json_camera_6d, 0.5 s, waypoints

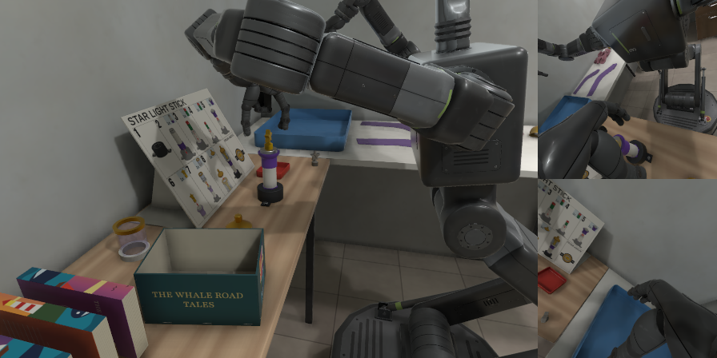R 185 -409 1145, 4 92 39, -96 -8 28, 96, tips 15 -12 123, 21 106 124, 4 106 125, -13 107 122, -28 104 102. L -8 -117 755, 5 93 37, -87 23 -45, 77, tips 15 -1 124, 24 -93 125, 6 -93 125, -10 -40 66, -21 -39 59. Base. Camera 415, -3 -92 -39
{"right": {"position": [0.185, -0.409, 1.145], "rotation": [-0.291, 0.383, -0.877, -0.956, -0.083, 0.281], "gripper": 0.096, "thumb": [0.015, -0.012, 0.123], "index": [0.021, 0.106, 0.124], "middle": [0.004, 0.106, 0.125], "ring": [-0.013, 0.107, 0.122], "little": [-0.028, 0.104, 0.102]}, "left": {"position": [-0.008, -0.117, 0.755], "rotation": [0.498, 0.296, -0.815, -0.866, 0.227, -0.446], "gripper": 0.077, "thumb": [0.015, -0.001, 0.124], "index": [0.024, -0.093, 0.125], "middle": [0.006, -0.093, 0.125], "ring": [-0.010, -0.040, 0.066], "little": [-0.021, -0.039, 0.059]}, "base": [0.000, 0.000, 0.000]}

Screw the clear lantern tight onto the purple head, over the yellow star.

{"right": {"position": [0.185, -0.409, 1.145], "rotation": [-0.291, 0.385, -0.876, -0.956, -0.083, 0.281], "gripper": 0.096, "thumb": [0.015, -0.012, 0.123], "index": [0.021, 0.106, 0.124], "middle": [0.004, 0.106, 0.125], "ring": [-0.013, 0.107, 0.122], "little": [-0.028, 0.104, 0.102]}, "left": {"position": [-0.019, -0.091, 0.712], "rotation": [0.778, 0.198, -0.596, -0.626, 0.322, -0.710], "gripper": 0.077, "thumb": [0.015, -0.001, 0.124], "index": [0.024, -0.093, 0.125], "middle": [0.007, -0.093, 0.125], "ring": [-0.010, -0.040, 0.066], "little": [-0.021, -0.039, 0.059]}, "base": [0.000, 0.000, 0.000]}
